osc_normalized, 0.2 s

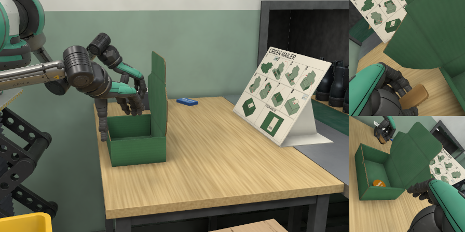R 418 -322 920, 12 23 -96, 48 84 26, 96, tips 15 -12 123, 21 106 124, 4 107 125, -13 107 121, -27 101 104. L 447 129 863, 0 0 -100, -97 -25 -1, 25, tips 15 -26 124, 21 -66 125, 3 -65 126, -13 -64 122, -28 -61 109. Base. Camera 479 -1237 1211, 8 95 -29, 100 -8 0

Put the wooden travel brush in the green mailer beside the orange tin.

[0.000, 0.000, 0.000, 0.000, 0.000, 0.000, -1.00, 0.000, 0.000, 0.000, 0.000, 0.000, 0.000, 0.000, 0.000, 0.000, 0.000, 0.000, 0.000, 0.000, 0.000, 0.000, -0.063, -0.315, 0.010, 0.012, 0.003, -0.321, 0.80, 0.000, 0.000, 0.000, 0.000, 0.000, 0.000, 0.000, 0.000, 0.000, 0.000, 0.000, 0.000, 0.000, 0.000, 0.000, 0.000, 0.000, 0.000]
